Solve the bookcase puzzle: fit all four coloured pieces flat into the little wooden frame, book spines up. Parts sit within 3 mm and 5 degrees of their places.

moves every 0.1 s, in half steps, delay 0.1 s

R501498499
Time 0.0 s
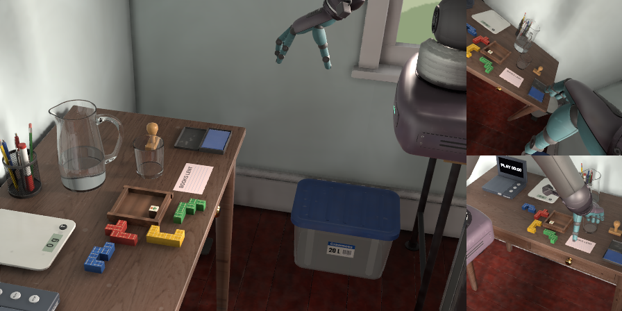C534 R550670600500600500403500526096t515488623i521606624m504606625r487607622l472604602e618544571

R501502499
R501510499e500510500
R501522499e500522500
R501534499e499536499
R501546499e501548501
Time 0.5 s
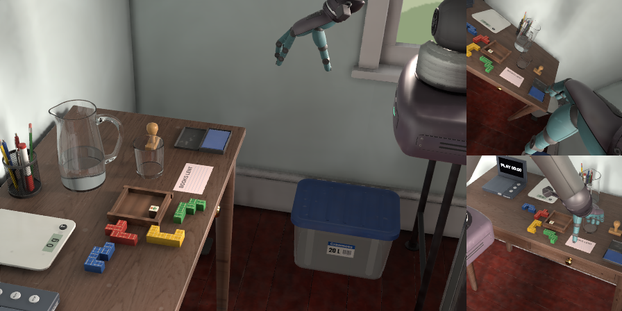C534 R550672600500600500403500526096t515488623i521606624m504606625r487607622l472604602e618545571

R500558497e508562509
R500566497e511568511
R500566497e510568510
R501562499e506564506
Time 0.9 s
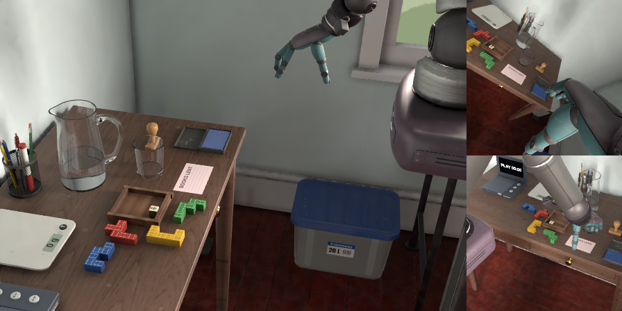C534 R550682600500600500403500526096t515488623i521606624m504606625r487607622l472604602e619556573

R500558500e503560503
R501554499e499556499
R500554497e500556500
R500554497e499554499
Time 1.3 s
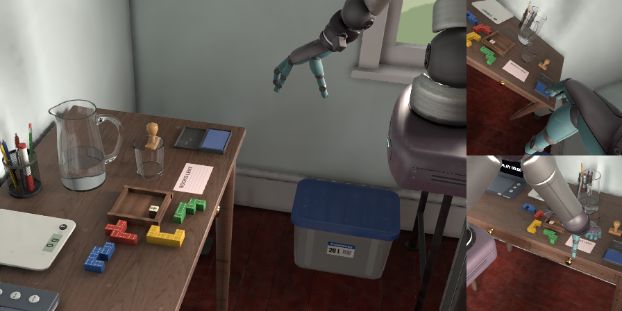C534 R550690600500600500403500526096t515488623i521606624m504606625r487607622l472604602e619563573

R500556497e501558501
R501556499e499556499
R501556499e500558500
R501554499e499554499
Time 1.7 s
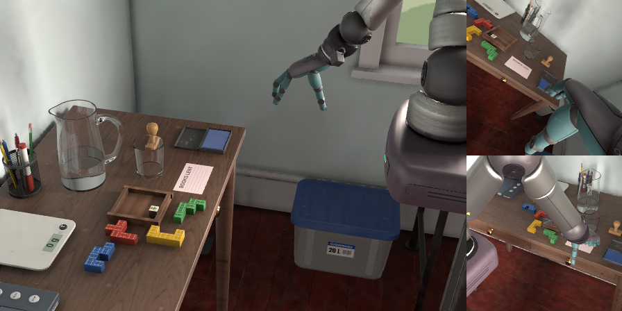C534 R550700600500600500403500526096t515488623i521606624m504606625r487607622l472604602e619574573

R501552499e497552497
R501552499e499554499
R500554500e500556500
R499554499e499556499
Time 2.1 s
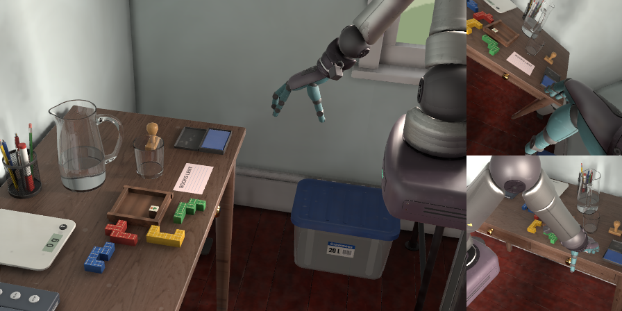C534 R550709600500600500403500526096t515488623i521606624m504606625r487607622l472604602e619583573

R499558499e501560501
R500556497e499558499
R501558499e500558500
R501556499e499556499
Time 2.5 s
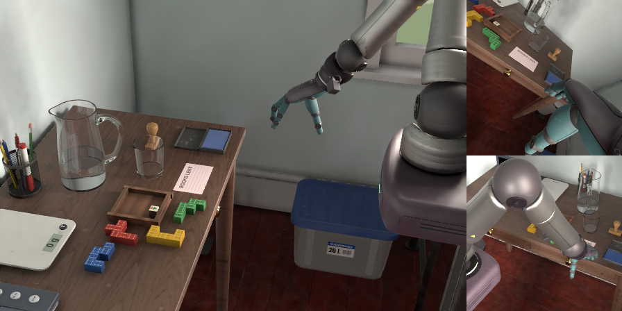C534 R550717600500600500403500526096t515488623i521606624m504606625r487607622l472604602e619590573

R501552499e494552494
R501542499e488542484
R501528499e489528486
R500516497e493516490
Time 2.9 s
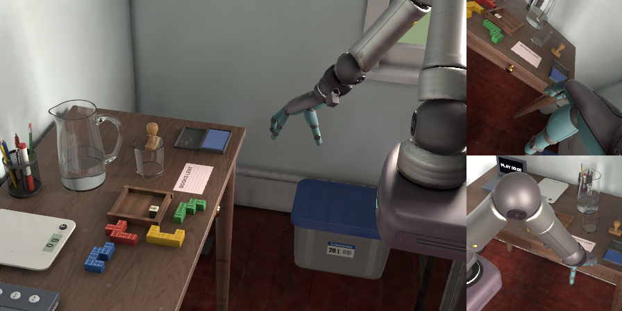C534 R550725600500600500403500526096t515488623i521606624m504606625r487607622l472604602e619598572

hold
hold
hold
hold
Rm500498500
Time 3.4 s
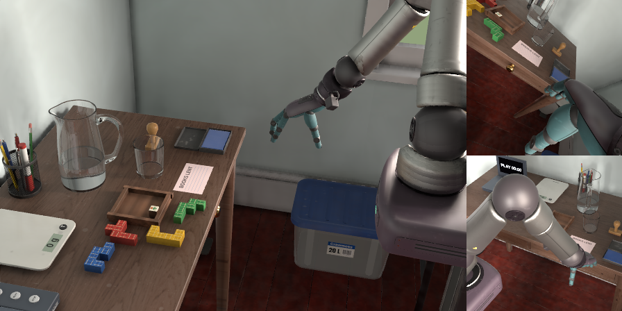C534 R550726600500600500403500526096t515488623i521606624m504606625r487607622l472604602e618600571

Ri498500500m500481499r500489501l500498501
Ri496500500m500456485r500458494l502476507
Ri495500500m502446462r502437467l506446496
Rm502461457r503451448l507440468
Ri498500500m502484470l505463455
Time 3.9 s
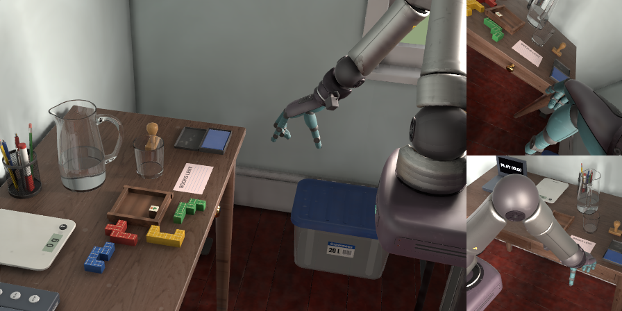C534 R550726600500600500403500526080t515488623i517606624m504560608r488560612l474575609e618600571

Rl501490466
Rm500499494l500500486
Rt500501500i500499500m500500496r500501495l500501494
R492500491500496500500t500512501i500489501m500500497
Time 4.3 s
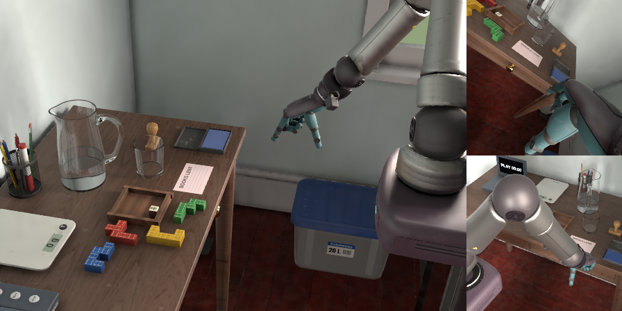C534 R550726600500600500403500526072t515488623i515605624m506544577r490539570l478538563e618600571

R476502481500490500500t500515501i500487501
R450504462500478500500t500513498i500485494
R420506444500464500500t500511493i500486487
R395510426500452500500t501512484i501487484
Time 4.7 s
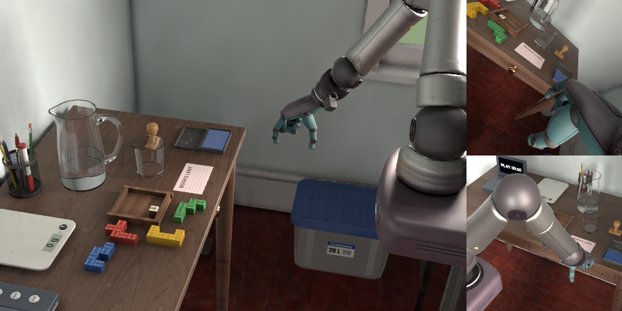C534 R547726598500600500402500522049t515503624i515590624m506544574r490540566l479539560e616600571

R378512412500444500500t501510485i501490489
R368512405500440500500t500511490i501490495
R366512402500438500500t501511496i501492499
R364512400501438501500t499502500i500497499m500500499r500500499l500500499e369520488
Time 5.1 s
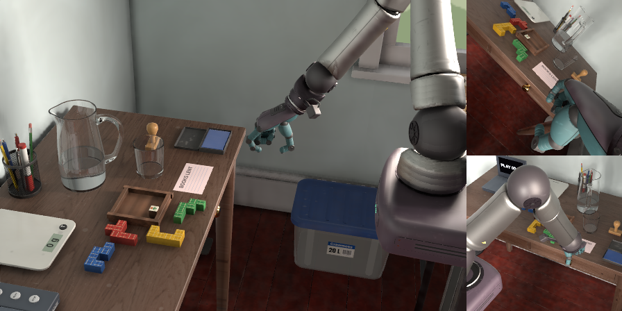C534 R530728586500600500400500495027t516517608i517574608m506544574r490540566l479539560e601602573

R364512400500438500500t500507498i501491497m500500497r500500497l501501498
R364512400500438500500t500501499i500499500m500499500r500499500l501500500
R364512400500438500500t501501500m500500501r500500501l500500501
R366512399500438500500t501501500i500499501r500500501l500500501
